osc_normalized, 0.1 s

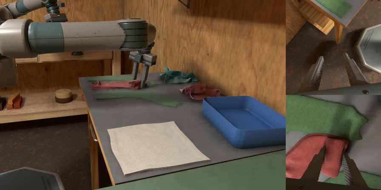R 664 -114 820, -7 15 -99, 43 -89 -16, 43. L 421 336 970, 19 -29 -94, -82 -57 0, 48. Base. Camera 76 -1135 1203, 48 80 -35, 86 -51 3

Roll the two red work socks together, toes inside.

[0.009, -0.020, 0.000, 0.011, -0.001, 0.001, 0.39, 0.000, 0.000, 0.000, 0.000, 0.000, 0.000, 0.25, 0.000, 0.000, 0.000]
